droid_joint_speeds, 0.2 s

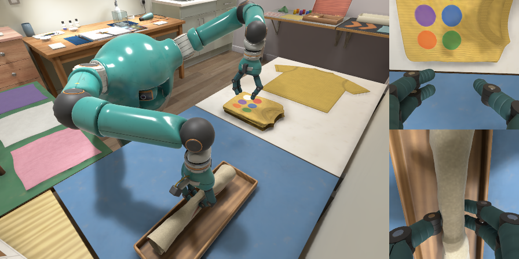R joints 127 60 -91 66 -75 87 29, 653 -237 62, 1 1 -100, -100 -7 -1, 12, tips 0 -13 144, 12 17 145, -12 16 146. L joints 152 79 -104 108 -63 86 56, 485 216 146, 0 0 -100, 100 1 0, 50, tips 0 34 146, 12 -33 146, -12 -33 147. Torso joints 311. Base. Camera 882 -475 576, -55 55 -63, 71 70 -1

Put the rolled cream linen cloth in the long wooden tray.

[0.00, 0.00, 0.00, 0.00, 0.00, 0.00, 0.00, 1.00, 0.000, 0.000, 0.000, 0.000, 0.000, 0.000, 0.000, 0.000, 0.000, 0.00, 0.00, 0.00, 0.00, 0.00, 0.00, 0.00, 0.60, 0.000, 0.000, 0.000, 0.000, 0.000, 0.000, 0.000, 0.000, 0.000, 0.000, 0.000, 0.000, 0.00]
